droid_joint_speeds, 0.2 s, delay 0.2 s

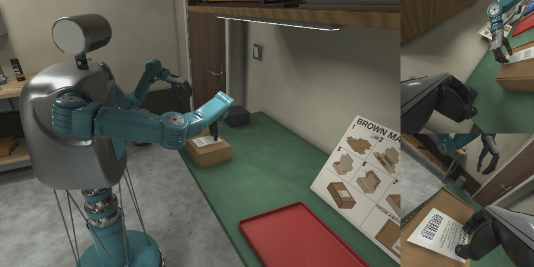R joints 82 11 -76 62 98 -65 -47, 545 26 938, 0 1 -100, -1 100 1, 36, tips 15 21 124, 21 72 126, 4 72 125. L joints 19 35 15 136 51 -92 4, 449 299 1033, 26 -9 -96, -91 31 -28, 16, tips 15 -32 125, 21 -62 125, 5 -62 125. Torso joints 306. Base. Camera 341 -1019 1496, 12 88 -46, 99 -16 -5

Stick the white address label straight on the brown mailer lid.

[0.00, 0.00, 0.00, 0.00, 0.00, 0.00, 0.00, 0.60, 0.000, 0.000, 0.000, 0.000, 0.000, 0.000, 0.000, 0.000, 0.000, 0.00, 0.00, 0.00, 0.00, 0.00, 0.00, 0.00, 0.83, 0.000, 0.000, 0.000, 0.000, 0.000, 0.000, 0.000, 0.000, 0.000, 0.000, 0.000, 0.000, 0.00]
